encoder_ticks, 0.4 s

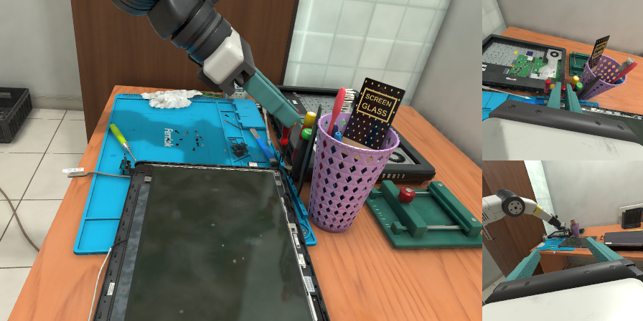R joints 18 40 0 123 87 77 14, 562 -24 256, 30 95 -7, 95 -30 1, 110. L joints 18 72 -44 54 79 13 -46, 804 687 114, 58 53 -62, 67 -74 0, 11. Camera 1041 243 343, -48 69 -54, 77 62 12
2253,2508,2053,3449,3035,2928,2202,110,2252,2862,1548,2659,2951,2194,1527,11

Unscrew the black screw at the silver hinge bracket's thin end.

2253,2507,2053,3450,3034,2928,2202,110,2161,3043,1135,2546,2762,2356,2233,0
